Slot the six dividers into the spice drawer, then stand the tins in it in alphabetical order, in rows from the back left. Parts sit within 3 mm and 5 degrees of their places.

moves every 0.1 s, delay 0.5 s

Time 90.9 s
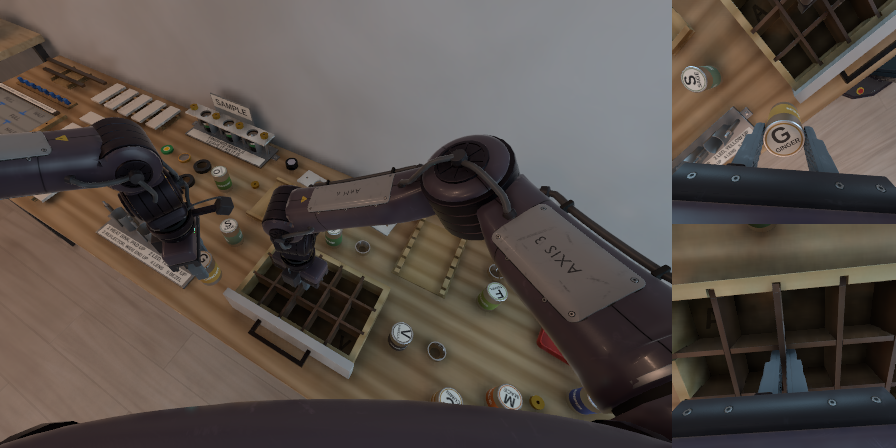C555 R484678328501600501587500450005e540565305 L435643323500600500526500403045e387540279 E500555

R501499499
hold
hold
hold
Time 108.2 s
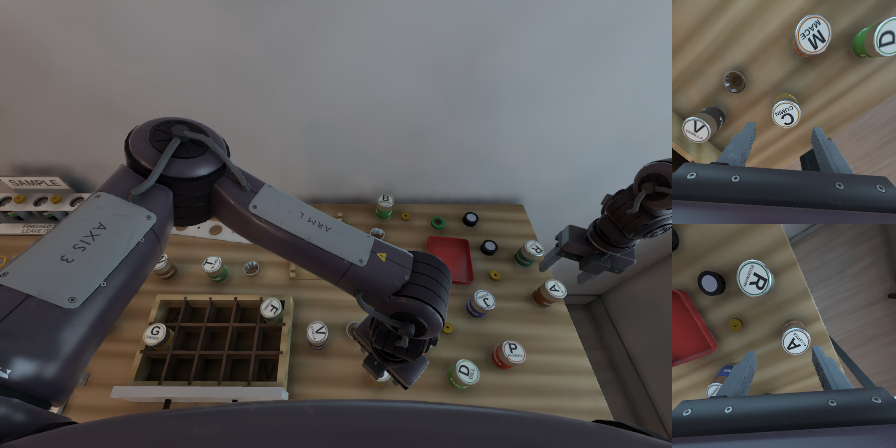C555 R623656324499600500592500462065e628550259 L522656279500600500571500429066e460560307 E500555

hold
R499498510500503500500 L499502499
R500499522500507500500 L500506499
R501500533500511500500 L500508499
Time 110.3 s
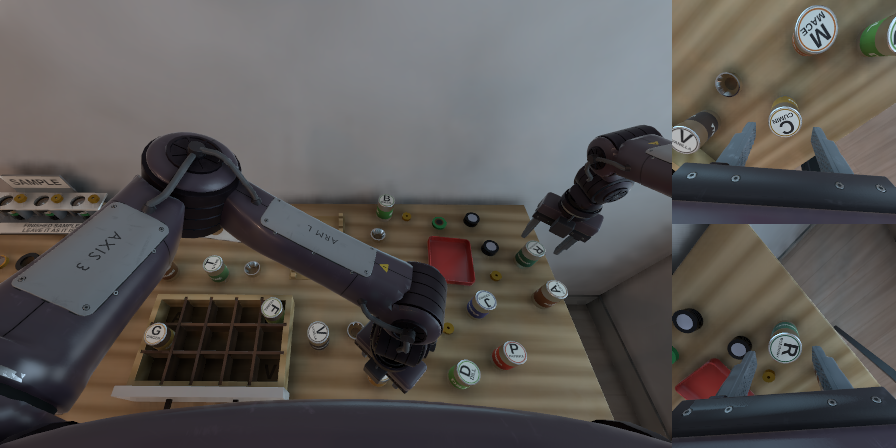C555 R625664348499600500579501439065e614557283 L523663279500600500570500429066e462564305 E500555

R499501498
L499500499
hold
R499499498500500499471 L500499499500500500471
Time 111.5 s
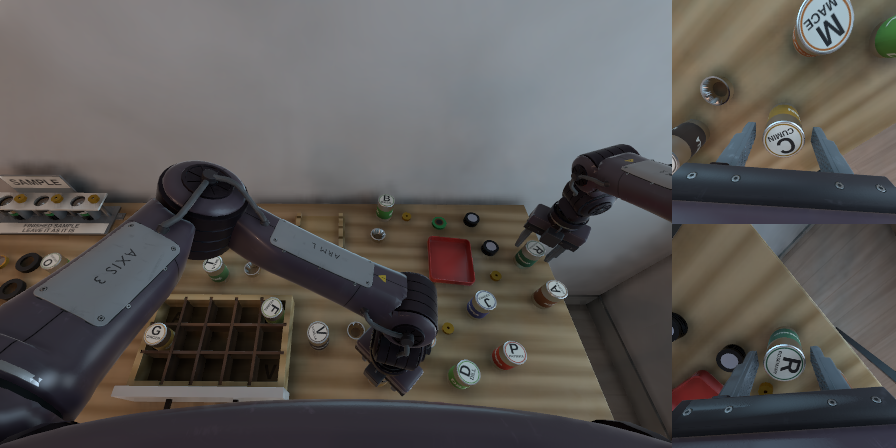C555 R625673348500600500579500439054e610563285 L524673279500600500570500429063e462573303 E500555

L499500499500500500490
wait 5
R499486498 L499492499
R499472498 L499483499
R499459499 L499475499
R497451498 L498469498
R491450495500501500500e509475491 L498464499e499477506
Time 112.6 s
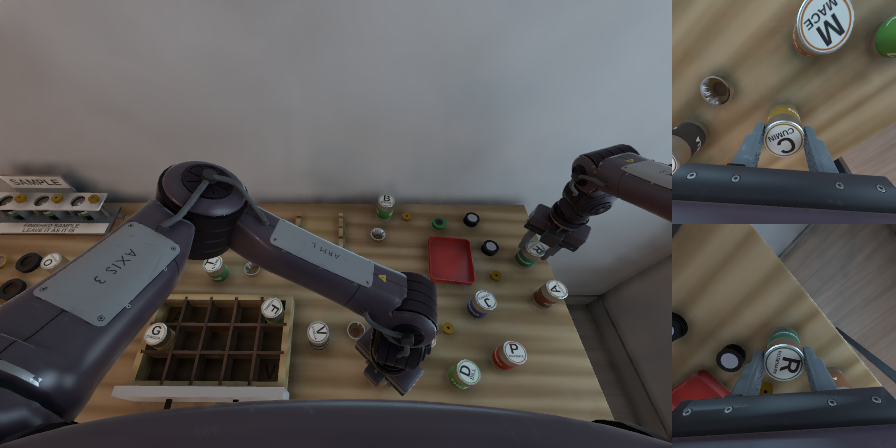C555 R625673348500600500579500439045e611563285 L524673279500600500570500429044e462573303 E500555

R482456491 L498462499e502468506
R469470486 L494464501e497465506
R457484482500501500500 L488468503e492465505
R450493481 L477477507e480473505
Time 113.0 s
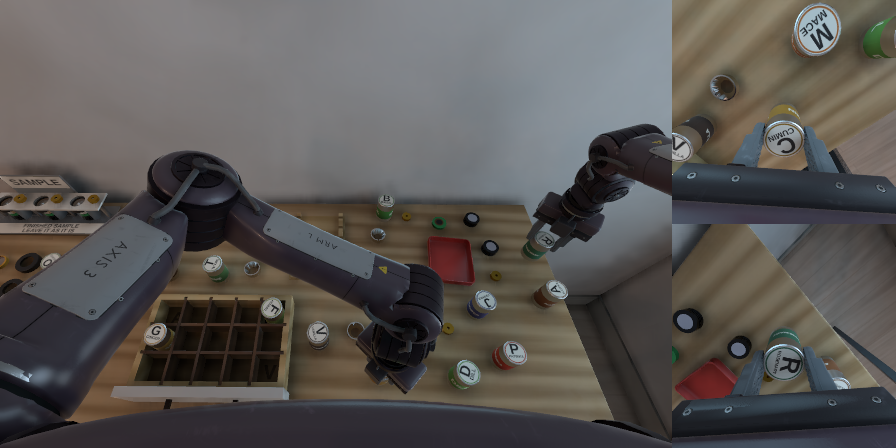C555 R624660348500600500579500439045e614557282 L524665279500600500570500429044e461570304 E500555

R449497480499501501500 L468486510e468484505
R449498480499502501500 L464493512e463491502
R449499480 L463497512e462493501
R450499480500501500500 L464498511
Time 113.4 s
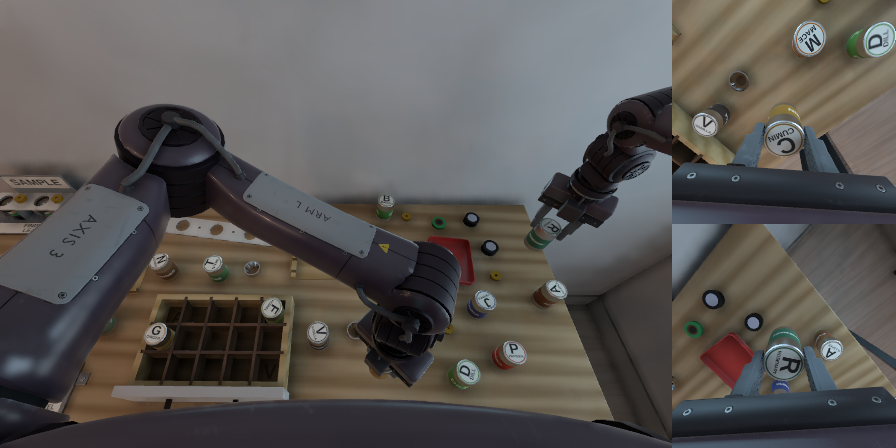C555 R617644344500600500579500438045e620547275 L523650279500600500570500428044e460557307 E500555

R451499479 L464499511
R451500478500501500500 L464499511
R450499480500502500500 L464499511
R450499480e484501521 L463500512
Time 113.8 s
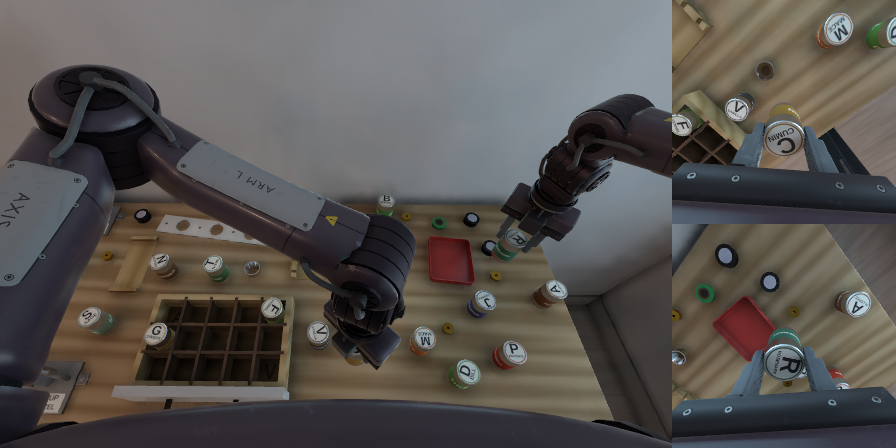C555 R592643335500600500577500436045e622547272 L509643285500600500570500429044e447548309 E500555

R450499480500501501500e482500524 L463500512e462494486
R450498480500501501500e478500525 L463500512e463493484
R450499480500501500500e472495528 L464499511e464495482
R451499480500501500500e467495529 L464499511e465494480
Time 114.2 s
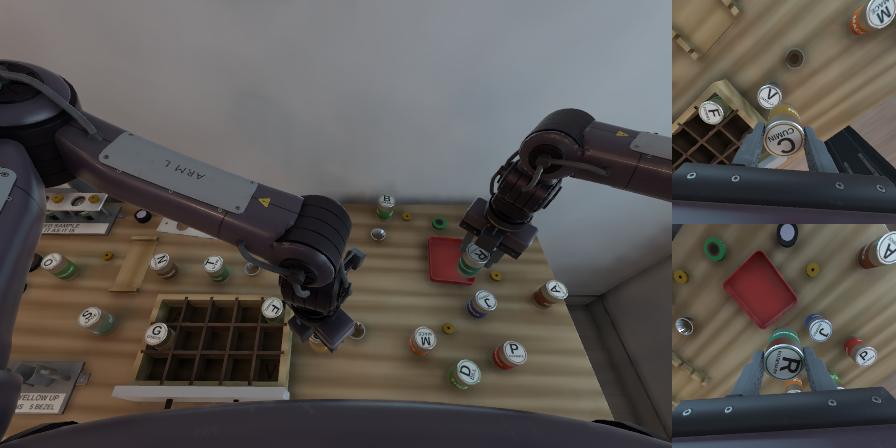C555 R570643326500600500576500435045e619548276 L493643290500600500570500429044e429546307 E500555

R451499480500502500500e466500527 L464500512
R450499480e460496527 L465500512
R451499479e456493525 L464499512e469505475
R451499480500501500500e455498522 L464499512e471506474
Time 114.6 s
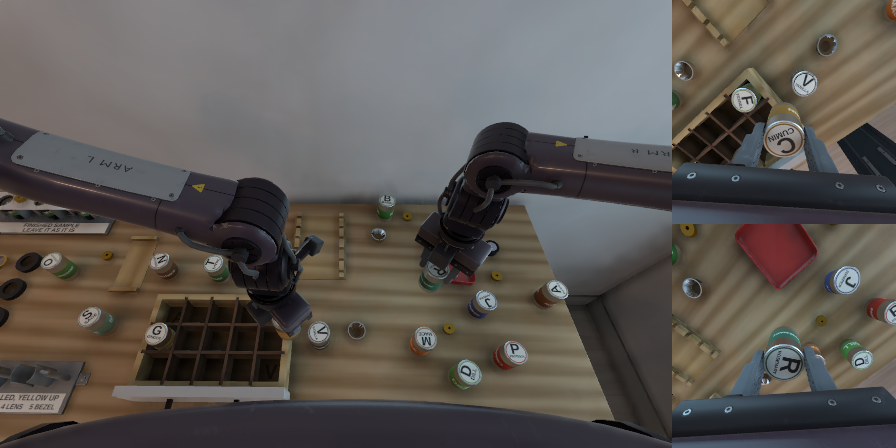C555 R551642319500600500575500434045e612548286 L479643295500600500570500429044e413544301 E500555

R451499480500502501500e454502518 L465502511e478501477
R451499480e450494515 L467503511
R453499480500501500500e447494511 L470505510
R458499482500501500500 L475508508
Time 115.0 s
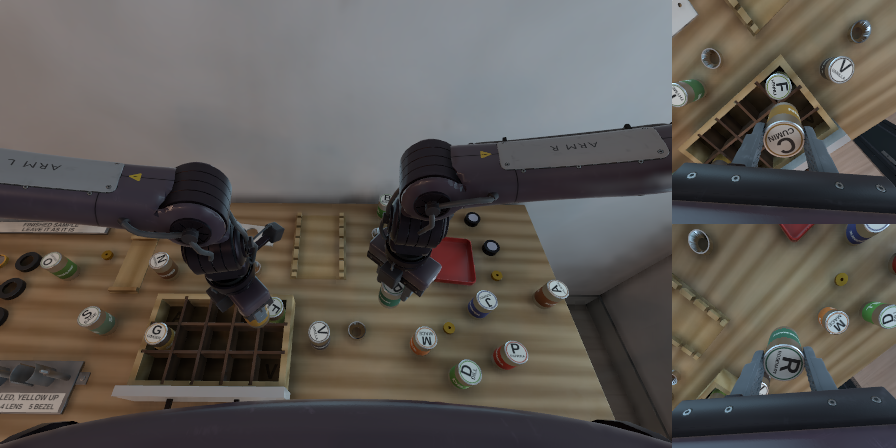C555 R527642309500600500573500432045e596546298 L461643302500600500570500428044e398542291 E500555

R463499484 L481509506
R472499487500501501500 L489509504
R481499490 L496510501
R491499495 L500506500
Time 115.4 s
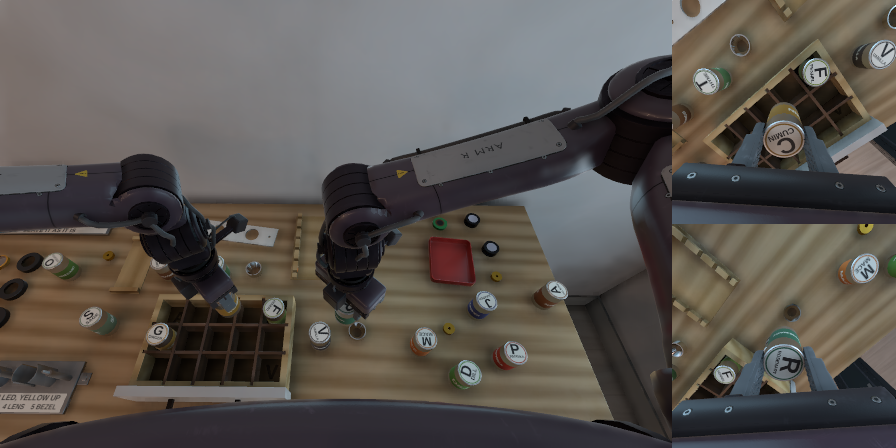C555 R505643301500600500572500431045e575545307 L446645307500600500570500428044e387544280 E500555

R498499498
hold
hold
hold
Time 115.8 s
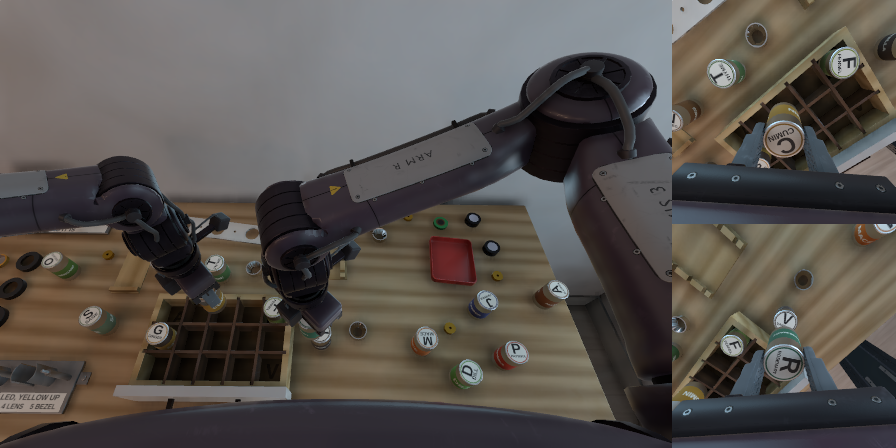C555 R490642295500600500571500430045e558546309 L439649310500600500570500429044e384545275 E500555

hold
R502500499 L502499499
R503500499 L503498499
hold
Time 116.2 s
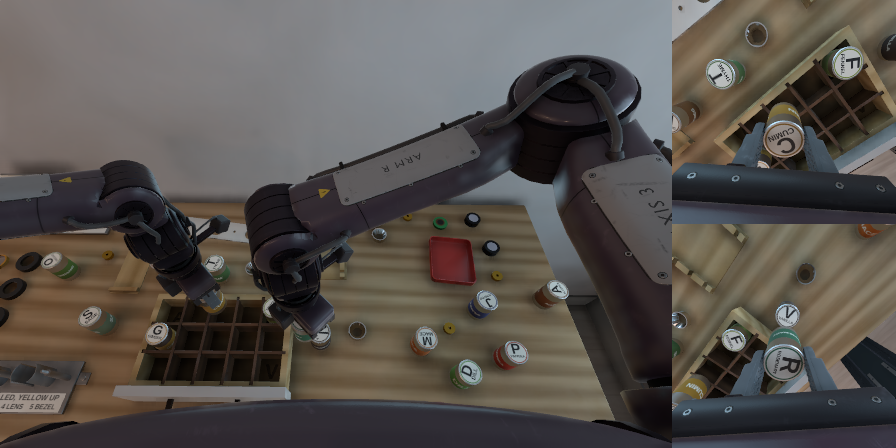C555 R488642294499600500571500429045e555546309 L438650310500600500570500429044e384546275 E500555

R502499499
hold
hold
L502507498
L503517498
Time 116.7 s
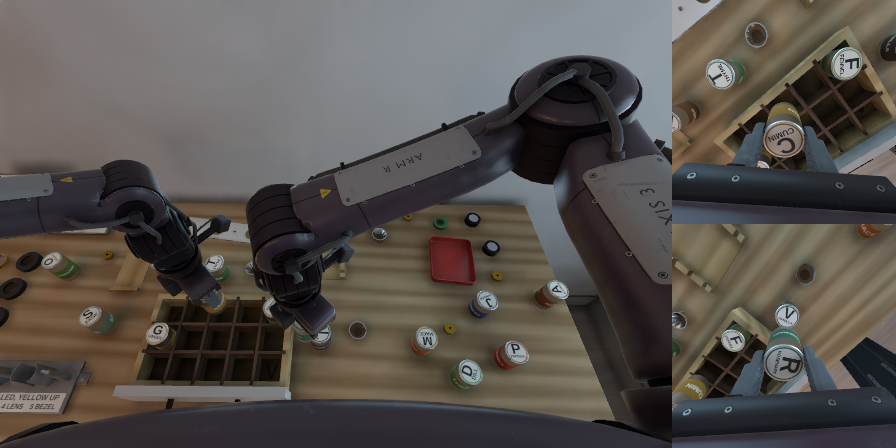C555 R488642294499600500571500429045e555546309 L439650310500600500570500429044e384546276 E500555

L502529499
L501537500e506522508
L501534499
L501526499
L501515498
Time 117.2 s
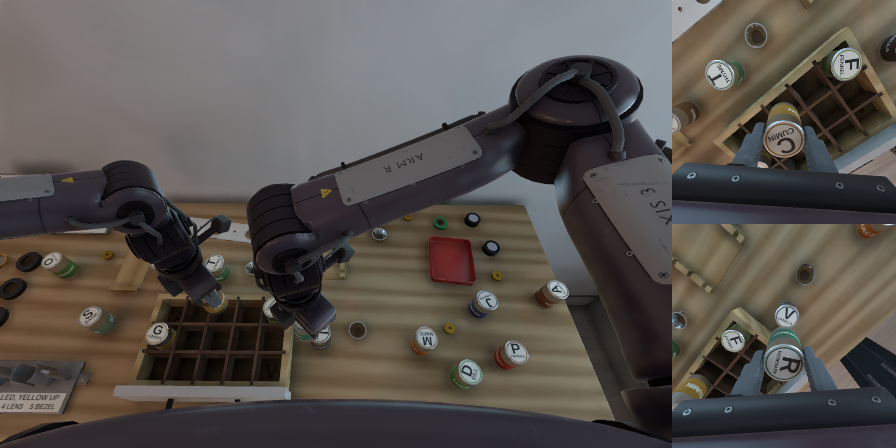C555 R488642294499600500571500429045e555546309 L439651310500600500570500429044e384546276 E500555

L501507498500500500511
L501502499
hold
hold
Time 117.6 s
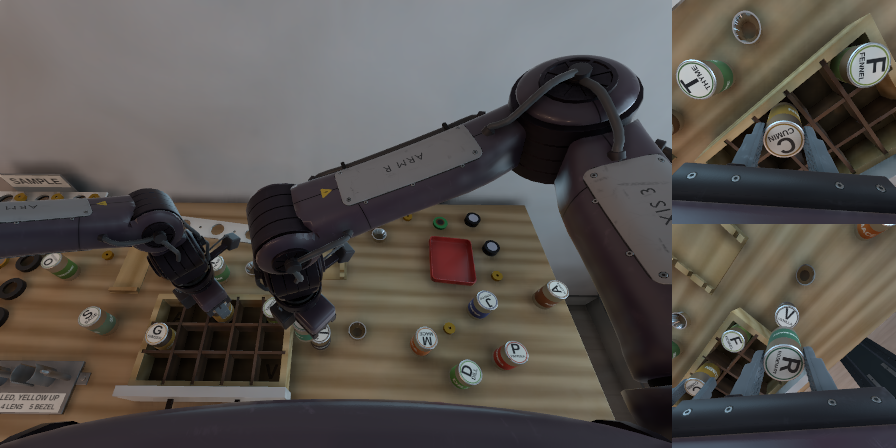C555 R488642294499600500571500430045e555546309 L439666310500600500570500429044e387554279 E500555

hold
hold
hold
R497499497 L501487499
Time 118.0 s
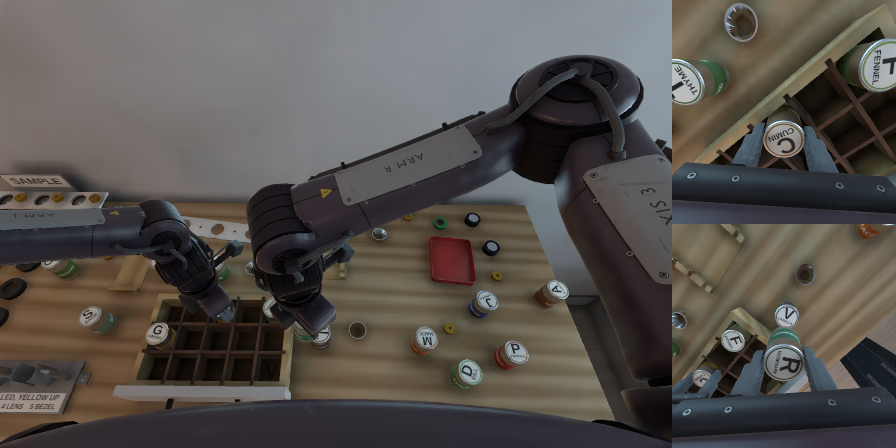C555 R488642294499600500571500430045e555546309 L439670310500600500570500429044e388556281 E500555

R492500495 L500474500501499500511
R487500492e482494498 L497468505502495498500
R484500490e478488497 L495469511504490497500
R483499491e478493496 L493479516505486496500
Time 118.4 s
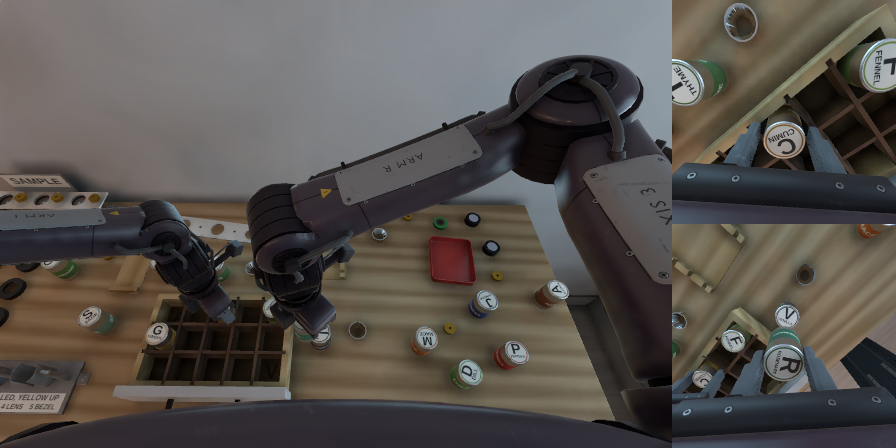C555 R488642294499600500571500429045e555546309 L439671310500600500570500428055e388557280 E500555

R484499491e481499496 L492490519506485495500
R486499492 L491496521507484495500e494500488
R489499493 L492498522508484496500
R492500494 L492499521508484497500
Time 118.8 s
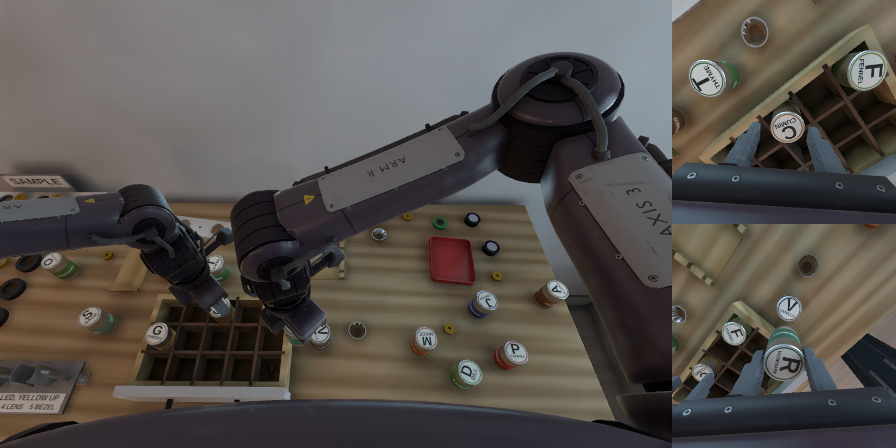C555 R483643292499600500571500429045e551546308 L438660312502600502574500432055e384553277 E500555

R494500495500500500500 L491499519507484497500
R496499497 L491499518507485497500
L492499516507487498500
L494499512506490499500
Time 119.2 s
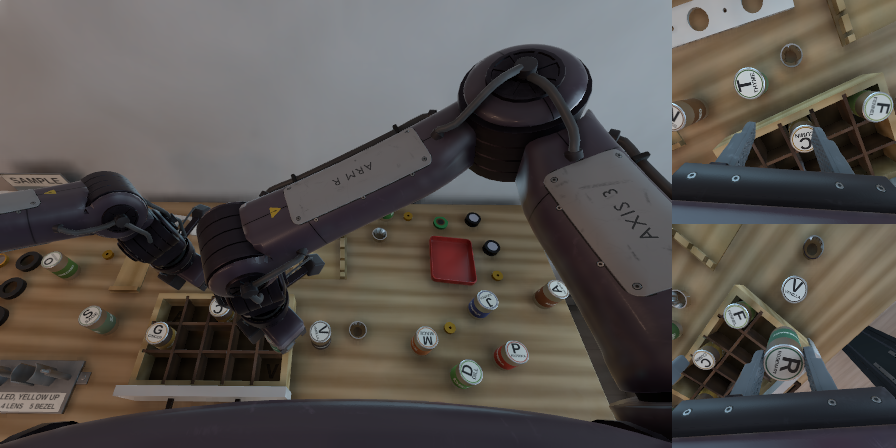C555 R477642289500600500571500429045e543544307 L435656321507599513588500452066e381551270 E500555

L496498508504493500500
R502499499 L499498504502496500500
hold
L501499499
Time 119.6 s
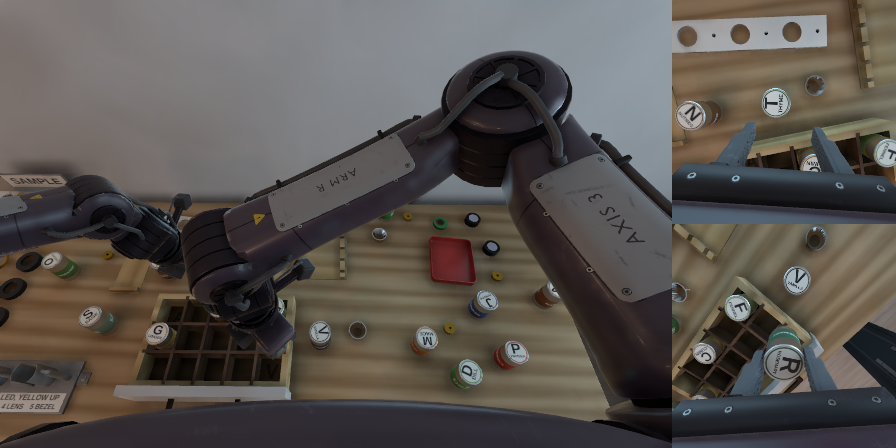C555 R474643287500600500571500429045e539544306 L430656330507596526597499474066e379552266 E500555

hold
hold
B499506500
B498515500
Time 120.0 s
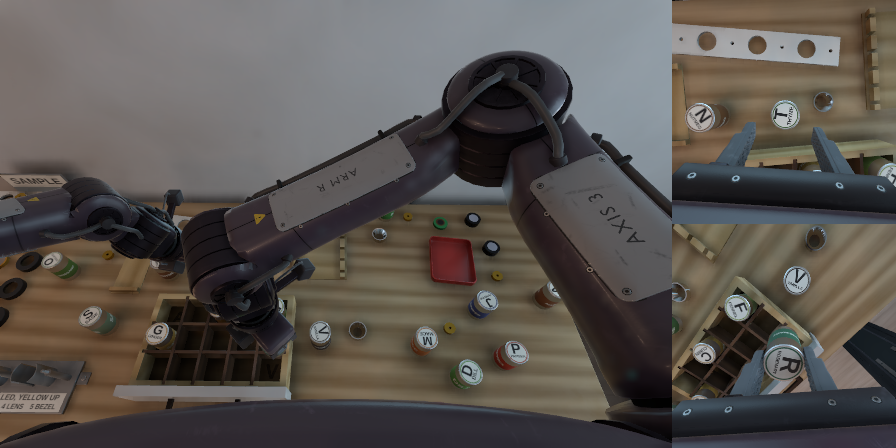C555 R474643287500600500571500429045e539544306 L428656334505595531599500483066e378553265 E500555

B497526499
B496535499
B495542499
B494546499
B494549498
B494549498
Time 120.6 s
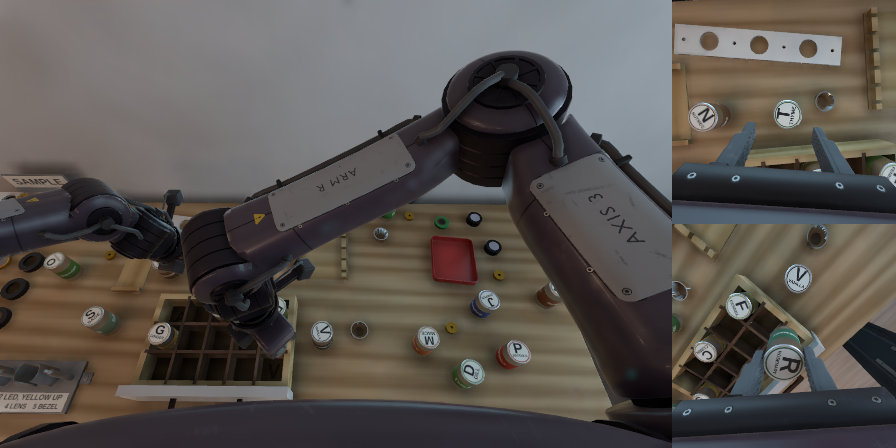C555 R473643287499600500571500429045e537544306 L427655334505595531599500483066e376553265 E500555

B494547499
B495542499
B496535499
B496527499
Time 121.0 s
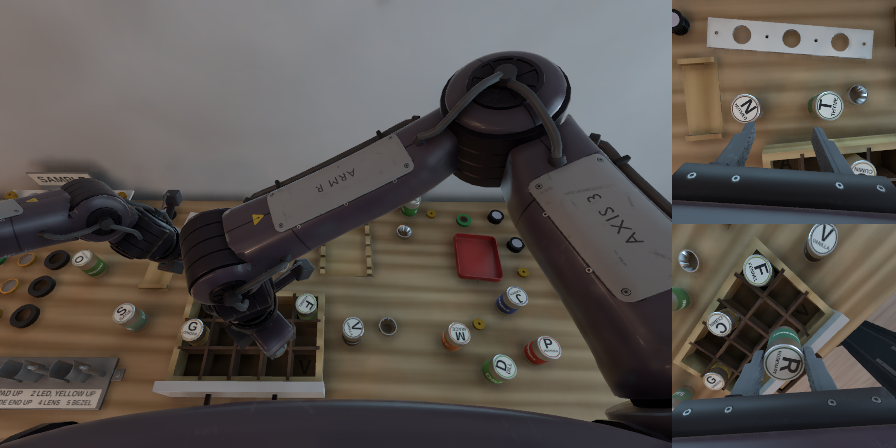C555 R474643287500600500571500429045e539544306 L428656334506595531599500483066e378553265 E500555

B497517499
B499507500
hold
hold
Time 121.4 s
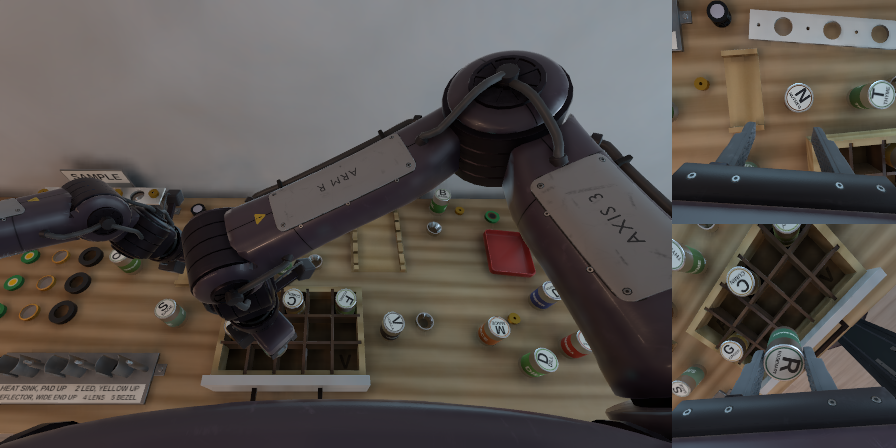C555 R474643287500600500571500429045e540544306 L429656334506595531599500483066e379553266 E500555

hold
hold
hold
hold
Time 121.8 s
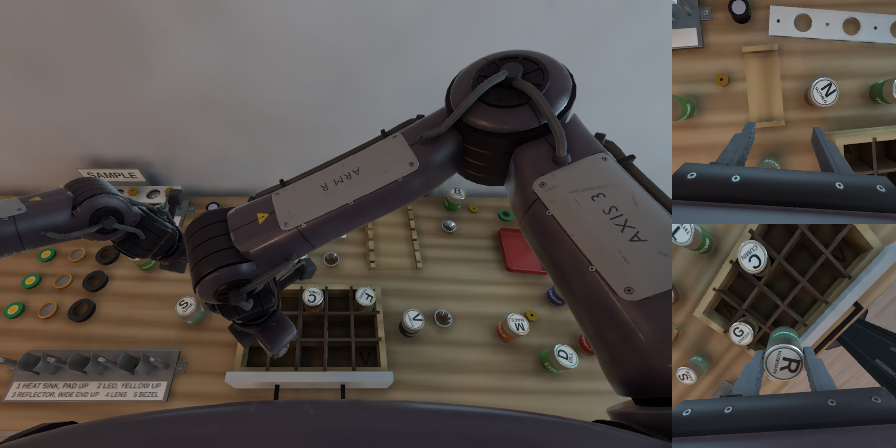C555 R475643287500600500571500429045e542544307 L430656334506595531598500483066e380553266 E500555

hold
hold
R503507499 L502499499
R502515498
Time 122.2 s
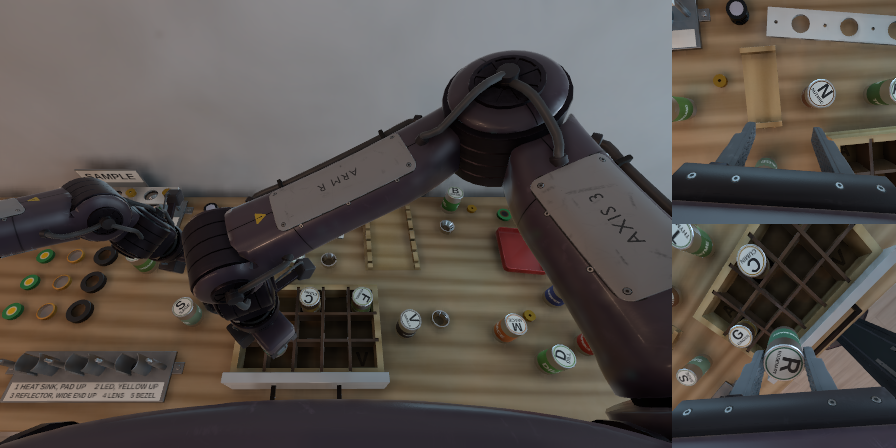C555 R474643287500600500571500429045e538544306 L428656334505595531599500483066e378553265 E500555

R500522498
R500525498 L500499499
R501522498
R501516499
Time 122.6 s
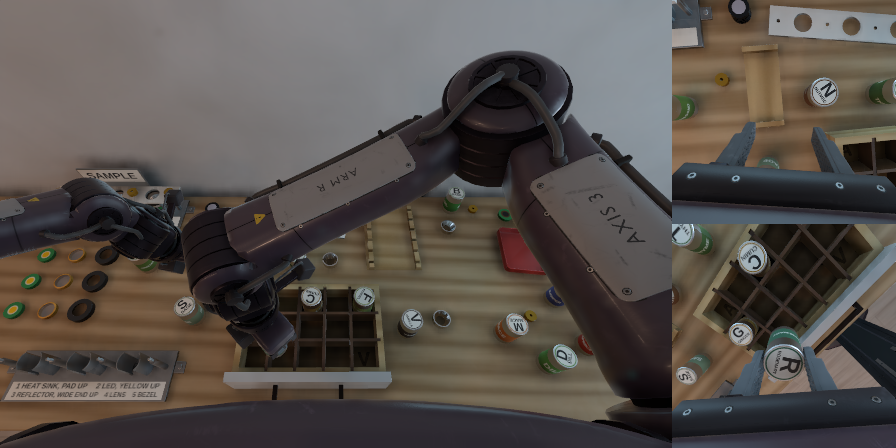C555 R474643287500600500571500429045e539544306 L429656334506595531599500483066e379553265 E500555

R502509499
R502504499
R501501499
hold
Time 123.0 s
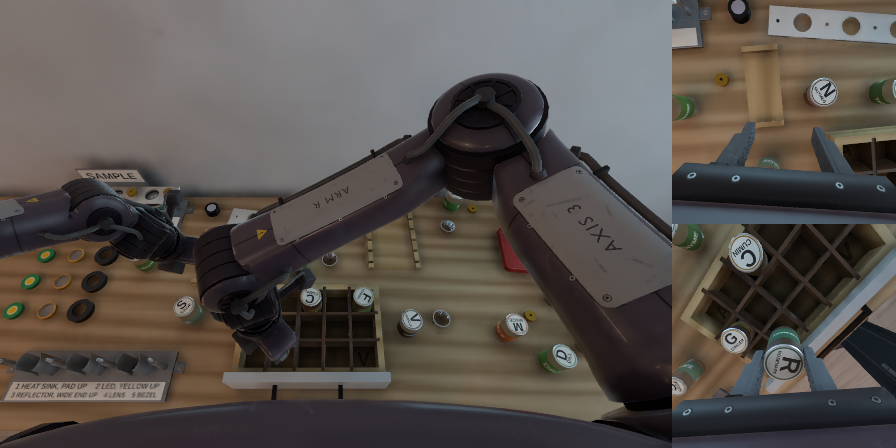C555 R474652287500600500571500429045e537550306 L428656334506595531599500483066e378553265 E500555

hold
hold
R501507499e499510499
R501515500e502519499
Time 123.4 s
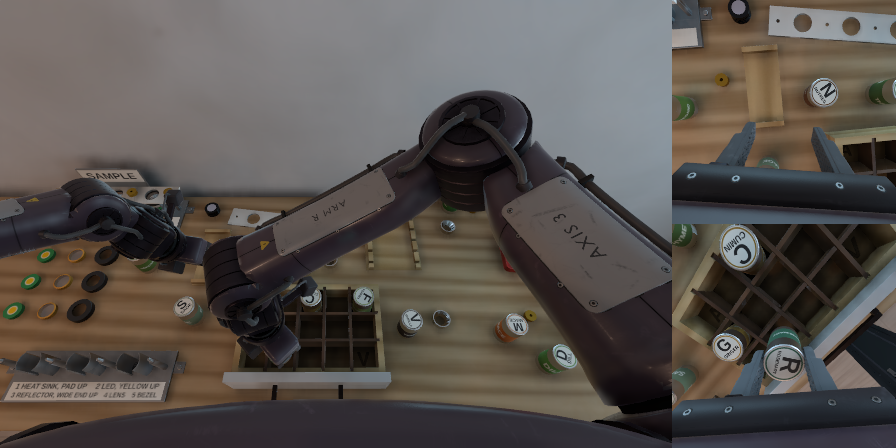C555 R474657287500600500571500430045e537553305 L428656334506595531599500483066e378553265 E500555

R502520500e501521498
R502522499e500521497
R501519499e499521496
R500514499e501516497
R501508499
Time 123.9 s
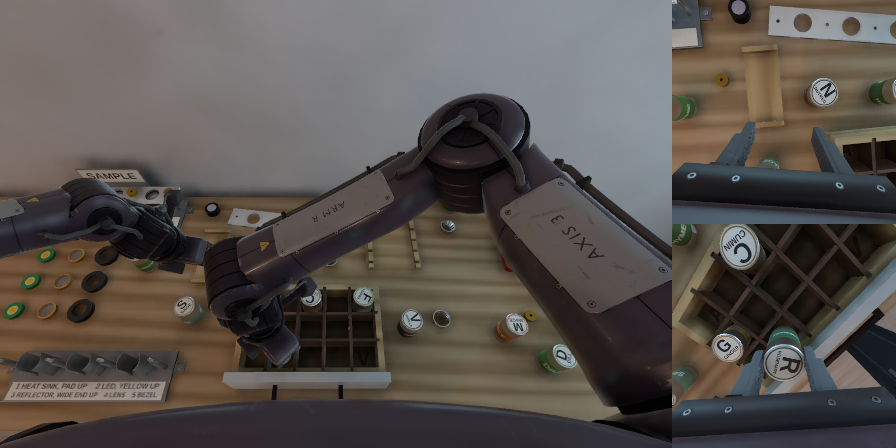C555 R474658287500600500571500430045e537555305 L428656334506595531599500483066e378553265 E500555

R501504499500500500510
R501501499
hold
hold
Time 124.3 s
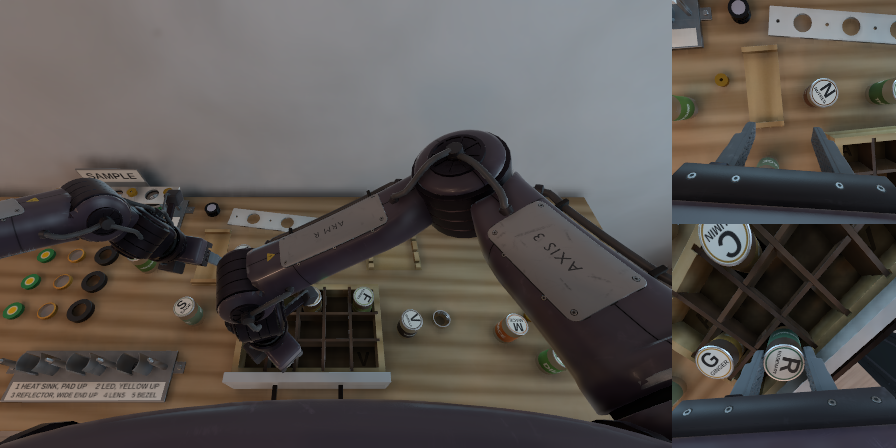C555 R474667287500600500571500430045e537564304 L428656334506595531599500483066e378553265 E500555

hold
hold
R501486499 L505499502
R503474500500500500511 L510499506
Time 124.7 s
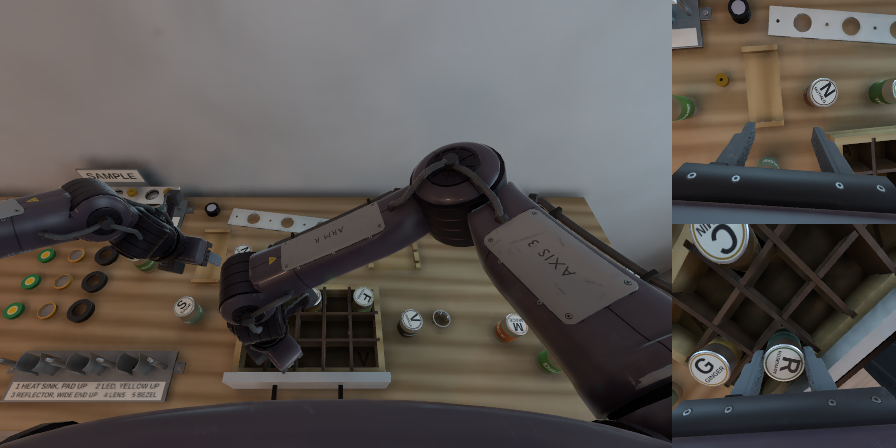C555 R474671287500600500571500429049e537566304 L428656334506595531599500483066e378553265 E500555

R514469507500499500500 L514499511
R527470514500498500500 L517499514
R538480521500497500500 L520499516
R545490525500496500500 L523499517
R547496526500495500500 L524498518
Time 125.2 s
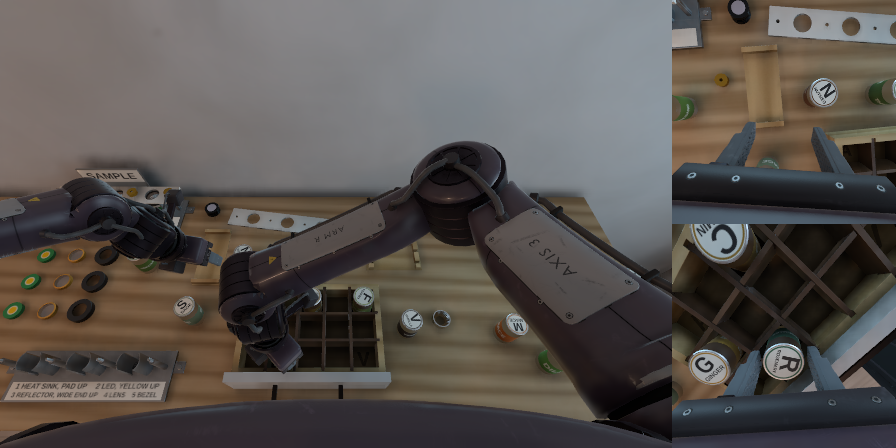C555 R474669287500600500571500429055e538565304 L429656334506595531599500483066e379553266 E500555

R546499526500495500500e542487500 L523498518
R546500525500496500500e540486497 L522499519
R546500525500496500500 L523499519
R546499526500496500500 L523499518e524501523
